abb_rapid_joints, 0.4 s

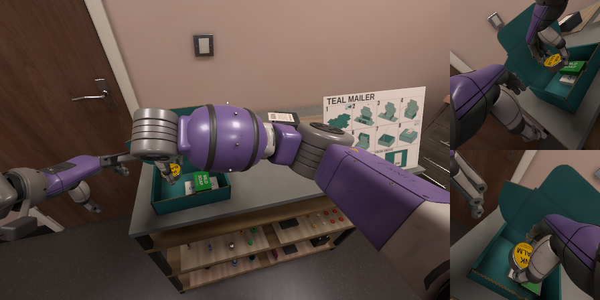R joints 101 16 -77 107 39 -98 79, 512 46 973, 3 -1 -100, 100 2 3, 48, tips 15 15 124, 21 78 125, 4 78 125, -13 72 122. L joints 66 71 -42 131 56 -51 28, 478 184 984, 23 -13 -97, -83 49 -26, 79, tips 15 0 124, 21 -94 125, 4 -94 125, -12 -95 122. Torso joints 422. Base. Head -14 40. Camera 172 -21 1313, 74 -19 -64, -25 -97 0
T_ROB_R: MoveAbsJ [101.2,16.1,-76.7,107.3,39.0,-98.3,79.4], vmax, fine, tool0;
T_ROB_R: g_MoveTo 48.2;
T_ROB_R: Set_thumb [14.6,14.9,124.0];
T_ROB_R: Set_index [21.2,78.3,125.4];
T_ROB_R: Set_middle [4.0,77.8,125.2];
T_ROB_R: Set_ring [-12.8,71.9,122.0];
T_ROB_L: MoveAbsJ [66.1,71.4,-41.7,131.2,56.1,-50.9,28.4], vmax, fine, tool0;
T_ROB_L: g_MoveTo 79.0;
T_ROB_L: Set_thumb [14.7,0.0,124.4];
T_ROB_L: Set_index [20.7,-93.8,125.3];
T_ROB_L: Set_middle [4.0,-94.0,125.2];
T_ROB_L: Set_ring [-12.4,-94.7,121.7];
Set_torso [421.7];
Set_base [0.0,0.0,0.0];
Set_head [-14.3,40.0];

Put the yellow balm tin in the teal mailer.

T_ROB_R: MoveAbsJ [95.7,11.8,-82.1,95.4,33.0,-89.2,79.6], vmax, fine, tool0;
T_ROB_R: g_MoveTo 33.3;
T_ROB_R: Set_thumb [16.1,31.8,121.1];
T_ROB_R: Set_index [20.2,67.0,123.2];
T_ROB_R: Set_middle [4.0,71.8,123.9];
T_ROB_L: MoveAbsJ [66.1,71.5,-41.6,131.2,56.3,-50.8,28.4], vmax, fine, tool0;
T_ROB_L: Set_thumb [14.8,-0.1,124.4];
T_ROB_L: Set_index [20.6,-93.2,125.2];
T_ROB_L: Set_middle [4.0,-94.2,125.2];
T_ROB_L: Set_ring [-12.3,-94.8,121.7];
Set_base [0.1,0.1,0.0];
